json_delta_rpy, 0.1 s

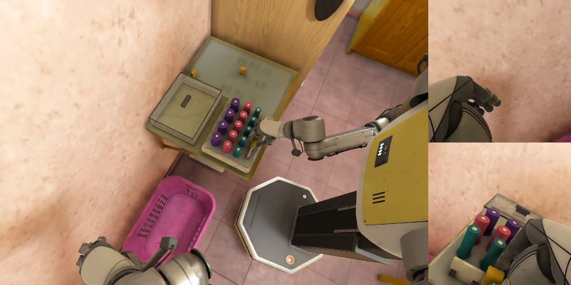R 368 -146 97, 19 15 -97, 98 -13 17, 8, tips 16 34 134, 17 66 136, 7 48 68, -11 45 60. L 579 346 380, 0 0 -100, -100 0 0, 104, tips 9 10 133, 25 -112 135, 6 -113 135, -11 -113 131. Base. Camera 426 245 950, 10 -36 -93, -93 -35 3

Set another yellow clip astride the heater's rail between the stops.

{"right": {"position": {"x": 3.6, "y": -1.6, "z": 9.2}, "grip": 0.13, "thumb": {"thumb_x": -1.1, "thumb_y": -2.3, "thumb_z": 0.0}, "index": {"index_x": -1.0, "index_y": 4.9, "index_z": -0.3}, "middle": {"middle_x": 0.0, "middle_y": -1.0, "middle_z": 3.1}, "ring": {"ring_x": 0.0, "ring_y": -0.5, "ring_z": 3.1}}, "left": {"position": {"x": -0.3, "y": 0.0, "z": 0.2}}}
